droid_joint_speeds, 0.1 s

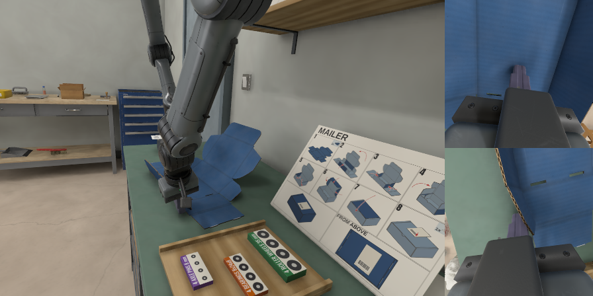R joints 22 40 -118 82 12 -19 3, 115 -172 22, 12 37 -92, 96 18 20, 0. L joints 13 27 -93 78 -9 -37 23, 147 64 18, 6 -23 -97, -97 -23 0, 0. Torso joints 757. Base. Camera 5 -790 395, 33 90 -29, 94 -33 6

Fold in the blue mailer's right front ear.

[0.35, -0.35, 0.30, -0.12, -1.40, -0.13, 0.64, 1.00, -0.01, 0.00, 0.00, 0.00, 0.00, 0.00, 0.00, 1.00, 0.000, 0.000, 0.000, 0.00]
